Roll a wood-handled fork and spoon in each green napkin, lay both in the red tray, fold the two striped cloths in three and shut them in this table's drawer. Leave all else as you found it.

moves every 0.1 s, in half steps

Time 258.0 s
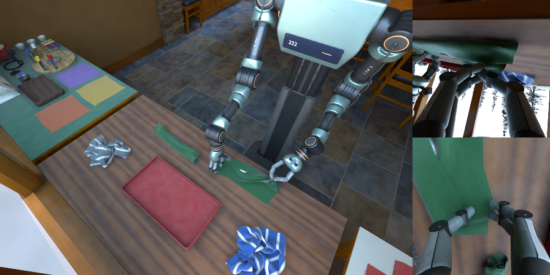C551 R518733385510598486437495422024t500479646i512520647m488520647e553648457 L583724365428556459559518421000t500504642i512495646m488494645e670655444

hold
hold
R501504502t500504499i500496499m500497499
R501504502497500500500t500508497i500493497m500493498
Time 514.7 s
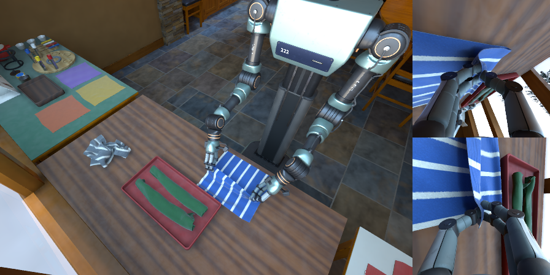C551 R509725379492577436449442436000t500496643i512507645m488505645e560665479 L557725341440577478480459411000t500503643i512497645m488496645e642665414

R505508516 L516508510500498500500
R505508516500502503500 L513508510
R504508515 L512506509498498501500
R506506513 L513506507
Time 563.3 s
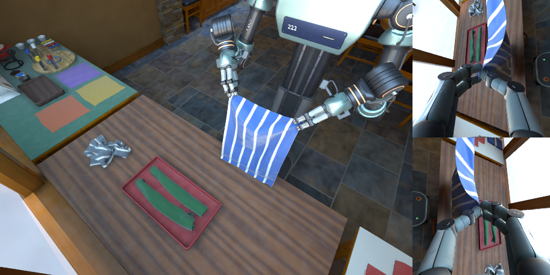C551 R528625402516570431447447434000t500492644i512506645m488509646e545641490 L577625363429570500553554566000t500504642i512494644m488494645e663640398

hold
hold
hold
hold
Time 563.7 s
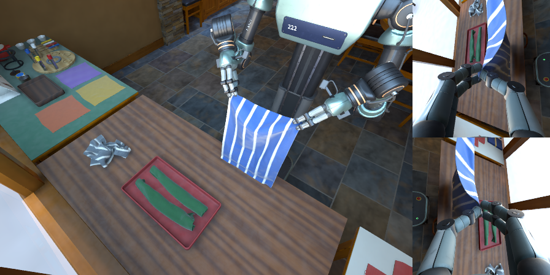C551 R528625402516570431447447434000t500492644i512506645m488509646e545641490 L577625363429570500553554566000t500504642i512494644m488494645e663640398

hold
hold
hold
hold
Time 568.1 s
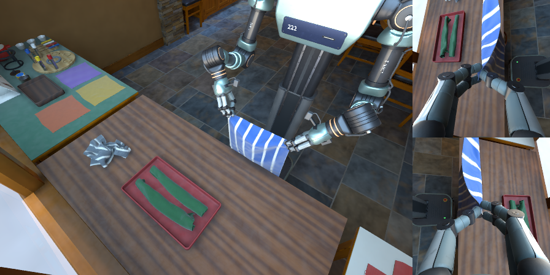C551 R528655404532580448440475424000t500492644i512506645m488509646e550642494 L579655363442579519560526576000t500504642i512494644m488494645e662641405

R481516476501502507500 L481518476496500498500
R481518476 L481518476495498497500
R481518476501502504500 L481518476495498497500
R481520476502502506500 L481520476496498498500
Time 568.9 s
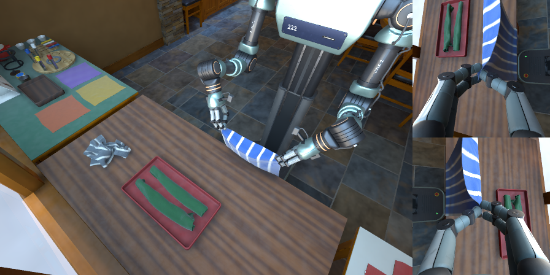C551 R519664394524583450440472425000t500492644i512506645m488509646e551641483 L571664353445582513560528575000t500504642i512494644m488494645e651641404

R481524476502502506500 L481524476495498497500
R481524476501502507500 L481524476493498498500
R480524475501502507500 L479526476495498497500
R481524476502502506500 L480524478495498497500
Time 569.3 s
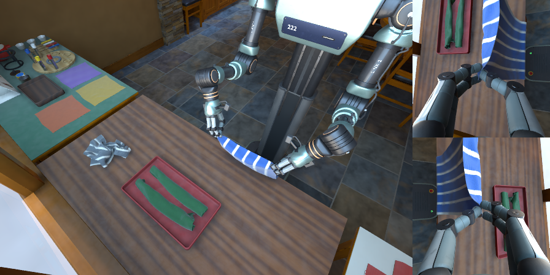C551 R515669388520584450440470425000t500492644i512506645m488509646e551641478 L566669347447584510560529575000t500504642i512494644m488494645e646640402

R480526475502502506500 L479524476495498497500
R481526476501502504500 L481524476495498497500
R489516486 L489516486496498498500
R496504495500500503500
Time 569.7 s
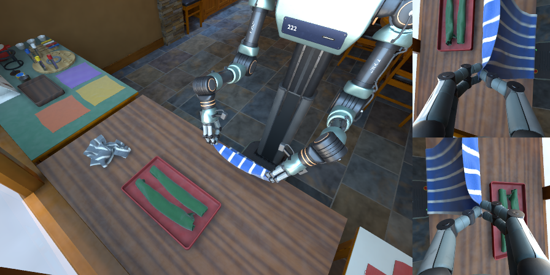C551 R511674383518586451440470426000t500492644i512506645m488509646e550639474 L562674343449586507559530575000t500504642i512494644m488494645e641639401

L502498503
hold
hold
hold
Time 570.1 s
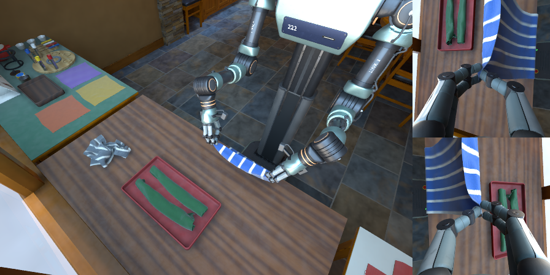C551 R511674384517586451441469426000t500492644i512506645m488509646e550640474 L563674343448585506559530575000t500504642i512494644m488494645e641639401

hold
hold
hold
R496506495 L495506494498500501500
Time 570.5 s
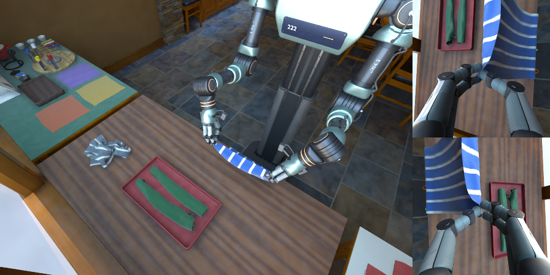C551 R511674383517586451441469426000t500492644i512506645m488509646e550639474 L562674343448585506559530575000t500504642i512494644m488494645e641639401

R489516486498500501500 L489516486497500502500
R484522480497500502500 L484522480496500501500
R482522481497500505500 L484522480496500501500
R485520484 L485520481496500501500
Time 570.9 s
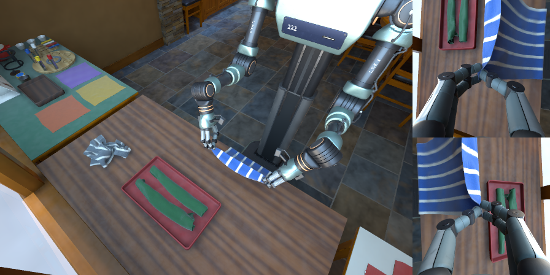C551 R508679380515585450441467426000t500492644i512506645m488509646e548639471 L559679339448585504559532574000t500504642i512494644m488494645e639638399

R488516484498502504500 L488518484495500504500
R488514484495502504500 L489516486
R489516486 L490514485496498501500
R489514486498500504500 L488512484496498501500
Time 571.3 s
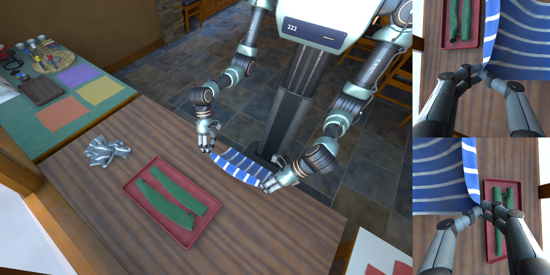C551 R505682376513584448441464427000t500492644i512506645m488509646e547638469 L557683335447585502558535573000t500504642i512494644m488494645e637637397

R488512484498500504500 L486512486494500502500
R488512484498500504500 L489512486
R489510486498500504500 L489510486496500501500
R490508487498502504500 L489508486496498501500
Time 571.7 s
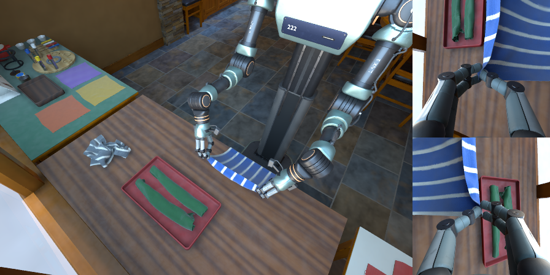C551 R502685373511584447443462427000t500492644i512506645m488509646e545636467 L554685332446584500558538572000t500504642i512494644m488494645e635636395

R490508487497502502500 L490508487
R490508487497500502500 L491510489497498502500
R491508489498500504500 L491508489496500501500
R491508489 L491506489496500501500
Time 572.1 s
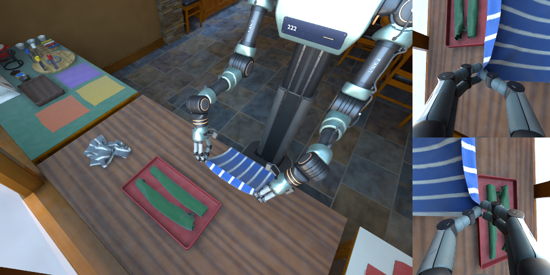C551 R500688370509584446443460428000t500492644i512506645m488509646e544635465 L551688329445584497557540572000t500504642i512494644m488494645e633635393

R491506489498502504500 L491506489496500501500
R491504489 L491506489
R493504491498500504500 L493504491496498501500
R493504491498500504500 L493502491
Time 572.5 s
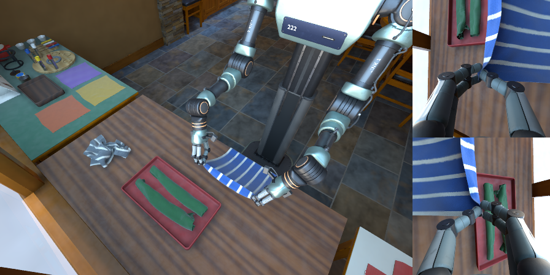C551 R498689367507583445443458429000t500492644i512506645m488509646e542634463 L549689326445583495556542571000t500504642i512494644m488494645e632634391

R494504492498500504500 L494504492496500501500
hold
hold
hold
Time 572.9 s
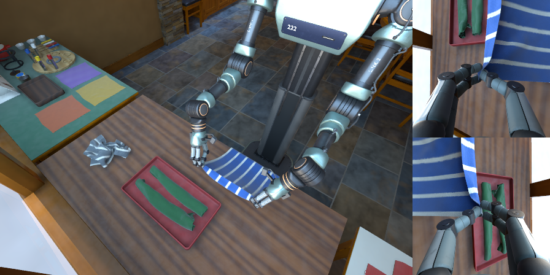C551 R497690366505583444444456430000t500492644i512506645m488509646e542634462 L548690325444583493556544570000t500504642i512494644m488494645e631633391

hold
hold
hold
hold
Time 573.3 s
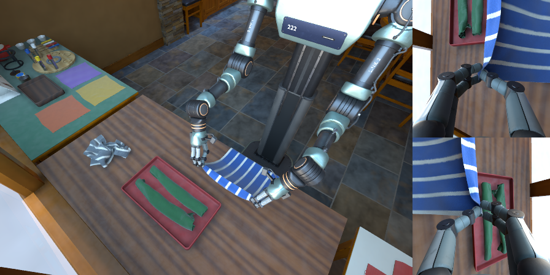C551 R497690366505583444444456430000t500492644i512506645m488509646e542634462 L548690325444583493556544570000t500504642i512494644m488494645e631633391

R502496503 L501496504
hold
hold
L501498502
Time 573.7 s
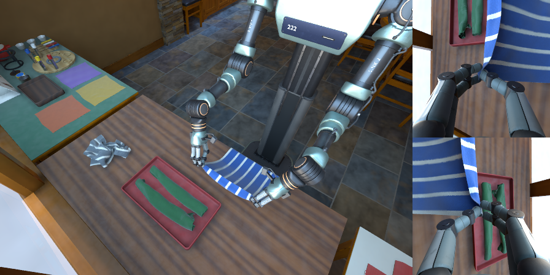C551 R497690366505583444444456430000t500492644i512506645m488509646e542634462 L548690325444583493556544570000t500504642i512494644m488494645e631634391

hold
hold
hold
hold
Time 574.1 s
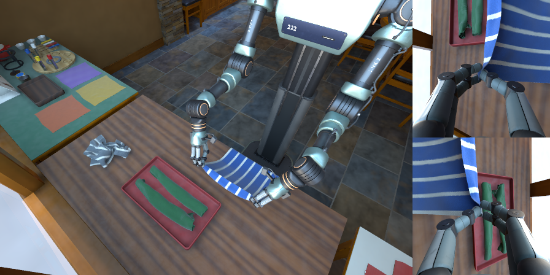C551 R497690366505583444444456430000t500492644i512506645m488509646e542634462 L548690325444583493556543570000t500504642i512494644m488494645e631633391

hold
hold
hold
hold
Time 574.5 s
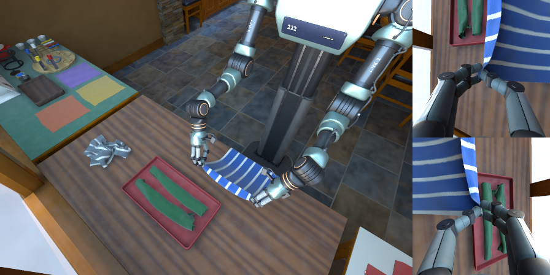C551 R497690366505583444444456430000t500492644i512506645m488509646e542634462 L548690325444583493556544570000t500504642i512494644m488494645e631633391

hold
R496500495498500501500 L498500497
R491500489 L493500491497498502500
R489500486497500502500 L489500486
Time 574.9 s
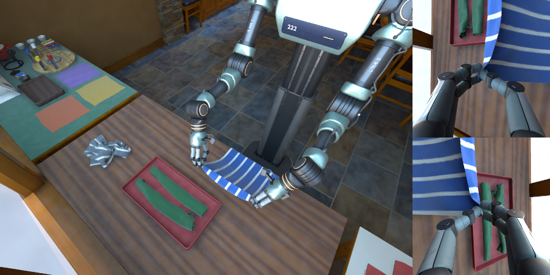C551 R496690365505583444444456430000t500492644i512506645m488509646e541633461 L548690324444583492556544570000t500504642i512494644m488494645e630633390

R489500486498502504500 L489502486497500502500
R490502487498502504500 L489500486496500501500
R490500487495500504500 L490500487496500501500
R489500489495500504500 L489500489497500502500
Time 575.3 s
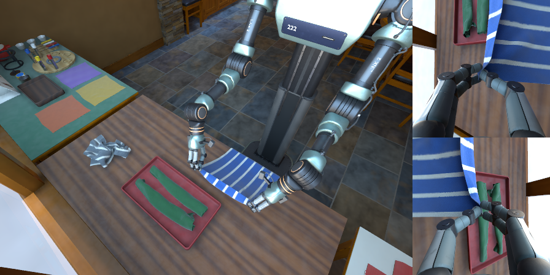C551 R494691361503582442445453431000t500492644i512506645m488509646e540632459 L545691321443582490555547569000t500504642i512494644m488494645e628631388

R489500489 L490500487495500504500
R490500487498500504500 L490500487
R492500486498500504500 L491500489496498501500
R497500492 L494498492
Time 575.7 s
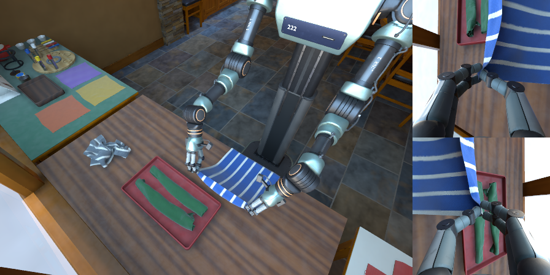C551 R491691359501581441446451432000t500492644i512506645m488509646e538630456 L542691318442581488554549568000t500504642i512494644m488494645e626629386

R499496498
hold
hold
hold
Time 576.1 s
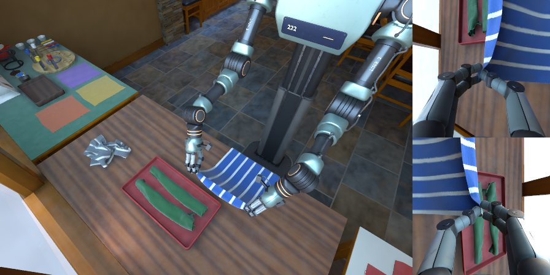C551 R491691358500581441446450432000t500492644i512506645m488509646e538629456 L542691317442580487554550568000t500504642i512494644m488494645e626629385

hold
hold
hold
hold
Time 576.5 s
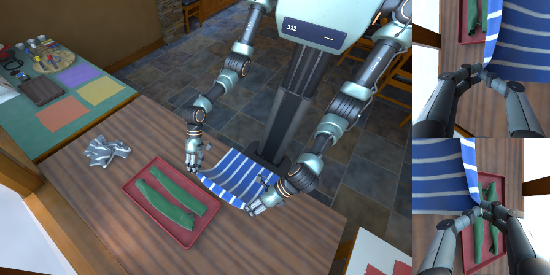C551 R491691358500581441446451432000t500492644i512506645m488509646e538629456 L542691317442580487554550568000t500504642i512494644m488494645e626629385

R501498502 L502498503
R501506502e498506497 L502508503e496506495
R501522502e498522497 L502524503e496520495
R502540503e498536497 L501538502e496534495
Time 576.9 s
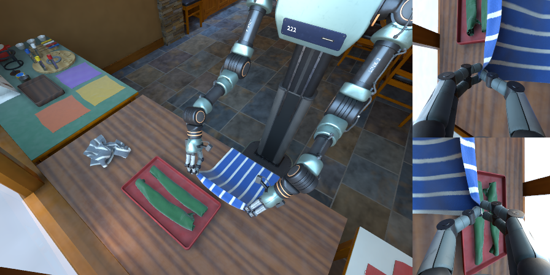C551 R491694358500581441446450432000t500492644i512506645m488509646e538631456 L542694317442580487554550568000t500504642i512494644m488494645e626631385

R501550502e496540495 L501550502e497538492
R501552502e495540497 L501552502e497538492
R501546502e496540495 L501546502e496540495
R501540502e498542497 L501538502e496540495
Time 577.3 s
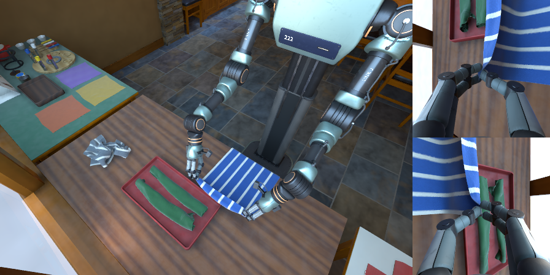C551 R491705358501581441446451432000t500492644i512506645m488509646e537640455 L542705317442580487554550568000t500504642i512494644m488494645e626640385

R501540502e498542497 L502540503e498540497
R502540503e498542497 L502540503e498540497
R501536502e499540498 L501536502e498540497
R501528502e500544500 L501528502e499542498
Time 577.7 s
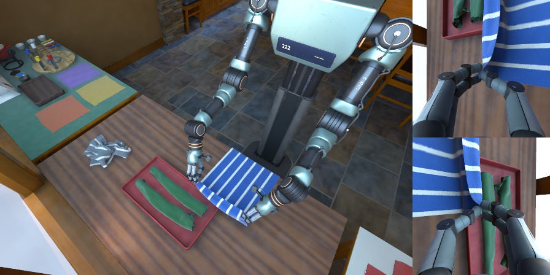C551 R491713358500581441446450432000t500492644i512506645m488509646e537649455 L542713317442580487554550568000t500504642i512494644m488494645e626649385

R501512502e499526498 L501514502e499526498
hold
hold
hold
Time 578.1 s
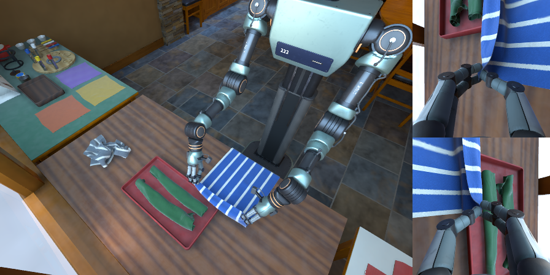C551 R491715358500581441446450432000t500492644i512506645m488509646e538653456 L542715317442580487554550568000t500504642i512494644m488494645e626653385

hold
hold
R507494509498500501500 L507494509
R515490516 L514488517498500501500
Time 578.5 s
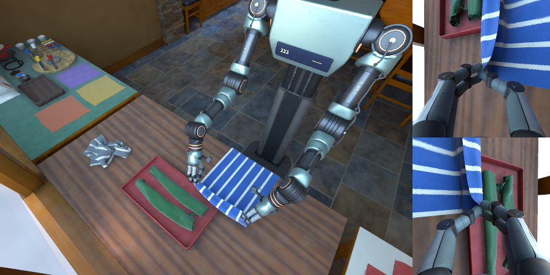C551 R491715359500580441446450432000t500492644i512506645m488509646e538654456 L543715318442581487554550568000t500504642i512494644m488494645e626653386

R519490521498500501500 L519486521
R519488521497502502500 L519488521498500501500
R519492521 L518492519497500500500
R518492519500500503500 L518492519496500501500
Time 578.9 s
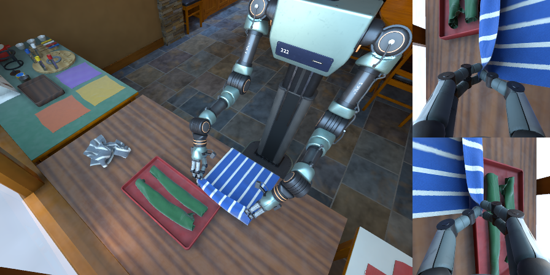C551 R495713363499580439446448433000t500492644i512506645m488509646e543658461 L546713322442580486554551567000t500504642i512494644m488494645e630657391

R516494518500500503500 L516494520
R518496519 L519496521
R519496521498500501500 L517496522498500501500
R519496521497500502500 L519496521
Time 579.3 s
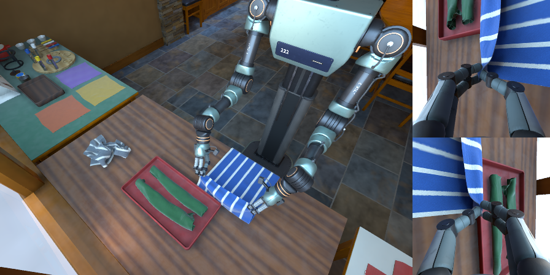C551 R498712367497579439447447434000t500492644i512506645m488509646e547660465 L550712326441579484553553566000t500504642i512494644m488494645e634660396

R519498521 L517498522497500500500
R517500522498500501500 L517500522496500501500
R517502522498500501500 L516502523
R519506524500500503500 L517504522498500501500
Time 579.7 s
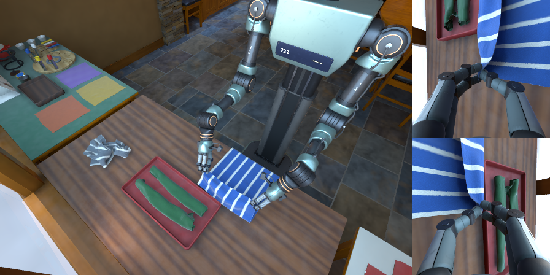C551 R502713371496578438448446434000t500492644i512506645m488509646e552662470 L553712330441579483553554565000t500504642i512494644m488494645e638662402

R517506522498502504500 L519506524498500501500
R517506522 L519508524498498501500
R519508524498500501500 L519508524497498502500
R519508524498500501500 L517508522
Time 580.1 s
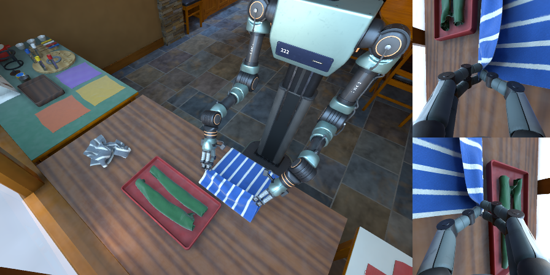C551 R506714375495578437448444435000t500492644i512506645m488509646e557664475 L557714335440578481551556565000t500504642i512494644m488494645e641664407

R517508522 L517508522497500500500
R517510522498500501500 L517508522497500500500
R516510520498500504500 L516508520
R516510520 L516510520497500502500
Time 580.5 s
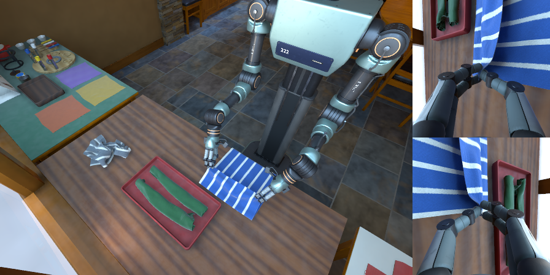C551 R509717379493577437449443436000t500492644i512506645m488509646e561665479 L560716339440577480551557564000t500504642i512494644m488494645e645665412

R516508518498500501500 L515510519
R515506516497500502500 L515508519
R515508519 L514508517498500501500
R514510517 L514508517
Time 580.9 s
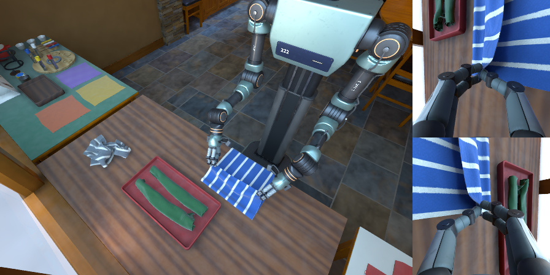C551 R512719383492576436450442436000t500492644i512506645m488509646e564666483 L563719342439576479551558563000t500504642i512494644m488494645e648666416

R512508516498502501500 L514508517497500500500
R512508516 L512508516
R514510517498500501500 L514510517498498501500
R514510517500500503500 L512510516497498502500
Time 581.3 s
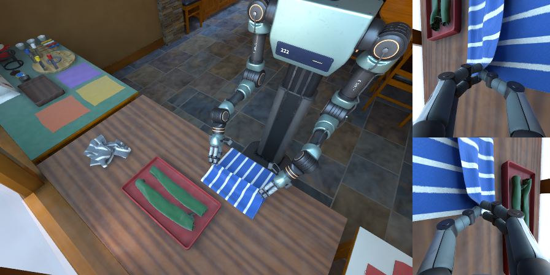C551 R514721386491576435450440437000t500492644i512506645m488509646e567666486 L565721345439576477550559563000t500504642i512494644m488494645e650666420

R512510516500500503500 L512510516
R512510516498500501500 L512510516
R511510514497500502500 L511510514498500501500
R511512514 L511510514
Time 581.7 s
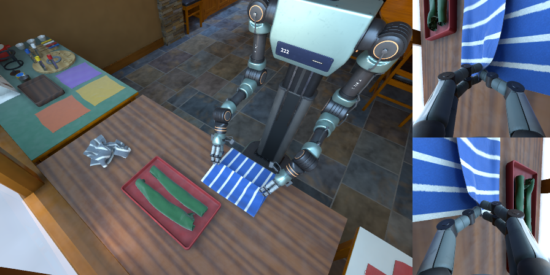C551 R516723389490575434451439438000t500492644i512506645m488509646e570666489 L568723348438575476550561562000t500504642i512494644m488494645e652666423

R511510514 L511510514497500500500
R510510513498502501500 L510510513497500500500
R507506509 L507506509
L502500503
